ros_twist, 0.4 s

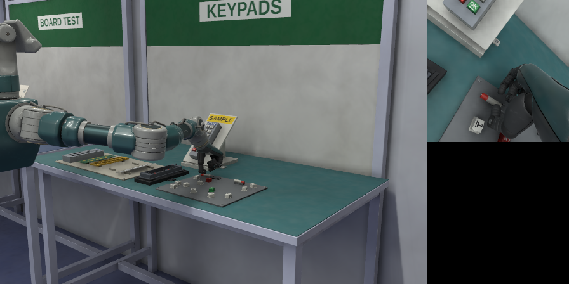R 635 -339 839, 0 0 -100, 100 1 0, 9, tips 17 30 107, 18 65 108, 6 44 74, -10 40 67, -21 39 60. Base. Camera -648 -1428 1300, 76 63 -20, 64 -77 0

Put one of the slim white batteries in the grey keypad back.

twist: {linear: {x: -0.001, y: 0.000, z: -0.039}, angular: {x: 0.00, y: 0.00, z: 0.00}}
gripper: {position: 0.010}
thumb: {thumb_x: 0.000, thumb_y: 0.000, thumb_z: 0.000}
index: {index_x: 0.000, index_y: 0.000, index_z: 0.000}
middle: {middle_x: 0.000, middle_y: 0.000, middle_z: 0.000}
ring: {ring_x: 0.000, ring_y: 0.000, ring_z: 0.000}
little: {little_x: 0.000, little_y: 0.000, little_z: 0.000}
cmd_vel: {linear: {x: 0.000, y: 0.000}, angular: {z: 0.000}}
